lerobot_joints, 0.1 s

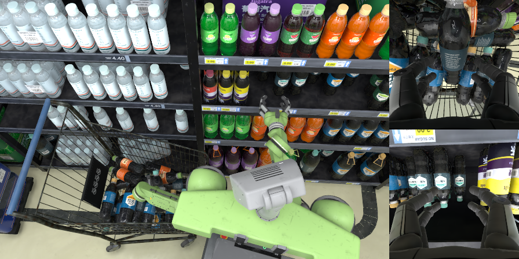R joints -36 -28 81 82 -5 -76 -50, 576 36 1190, 95 19 -26, -19 98 0, 59, tips 18 -38 147, 18 37 147, -18 37 147, -18 -37 147. L joints 83 -11 25 70 47 -101 57, 192 526 651, 27 -4 -96, 32 -94 13, 76, tips 19 46 147, 18 -46 146, -18 -46 146, -18 46 146. Torso joints 697. Base. Camera -250 86 2432, 43 17 -88, 27 -96 -5
{"right_j1.pos": -35.7, "right_j2.pos": -27.9, "right_j3.pos": 81.0, "right_j4.pos": 82.4, "right_j5.pos": -5.1, "right_j6.pos": -75.7, "right_j7.pos": -49.7, "right_grip.pos": 47, "right_thumb_x.pos": 18.5, "right_thumb_y.pos": -37.7, "right_thumb_z.pos": 146.6, "right_index_x.pos": 18.4, "right_index_y.pos": 37.3, "right_index_z.pos": 146.7, "right_middle_x.pos": -18.4, "right_middle_y.pos": 37.4, "right_middle_z.pos": 146.7, "right_ring_x.pos": -18.4, "right_ring_y.pos": -36.9, "right_ring_z.pos": 146.8, "left_j1.pos": 82.6, "left_j2.pos": -11.5, "left_j3.pos": 25.2, "left_j4.pos": 69.9, "left_j5.pos": 47.3, "left_j6.pos": -101.2, "left_j7.pos": 56.7, "left_grip.pos": 60, "left_thumb_x.pos": 18.8, "left_thumb_y.pos": 45.8, "left_thumb_z.pos": 146.6, "left_index_x.pos": 18.4, "left_index_y.pos": -45.9, "left_index_z.pos": 146.5, "left_middle_x.pos": -18.4, "left_middle_y.pos": -45.6, "left_middle_z.pos": 146.3, "left_ring_x.pos": -18.4, "left_ring_y.pos": 45.9, "left_ring_z.pos": 146.4, "t1.pos": 697.1, "forward.pos": 0.0, "left.pos": 0.0, "turn_left.pos": 0.0}

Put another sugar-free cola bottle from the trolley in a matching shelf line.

{"right_j1.pos": -35.7, "right_j2.pos": -27.8, "right_j3.pos": 81.0, "right_j4.pos": 82.3, "right_j5.pos": -5.2, "right_j6.pos": -75.7, "right_j7.pos": -49.7, "right_grip.pos": 47, "right_thumb_x.pos": 18.5, "right_thumb_y.pos": -37.8, "right_thumb_z.pos": 146.6, "right_index_x.pos": 18.4, "right_index_y.pos": 37.1, "right_index_z.pos": 146.7, "right_middle_x.pos": -18.4, "right_middle_y.pos": 37.1, "right_middle_z.pos": 146.5, "right_ring_x.pos": -18.4, "right_ring_y.pos": -37.2, "right_ring_z.pos": 146.8, "left_j1.pos": 81.9, "left_j2.pos": -9.1, "left_j3.pos": 21.7, "left_j4.pos": 66.6, "left_j5.pos": 43.4, "left_j6.pos": -95.1, "left_j7.pos": 53.4, "left_grip.pos": 60, "left_thumb_x.pos": 18.8, "left_thumb_y.pos": 46.1, "left_thumb_z.pos": 146.6, "left_index_x.pos": 18.4, "left_index_y.pos": -45.6, "left_index_z.pos": 146.4, "left_middle_x.pos": -18.4, "left_middle_y.pos": -45.7, "left_middle_z.pos": 146.2, "left_ring_x.pos": -18.4, "left_ring_y.pos": 46.5, "left_ring_z.pos": 146.4, "t1.pos": 697.1, "forward.pos": 0.0, "left.pos": 0.0, "turn_left.pos": 0.0}
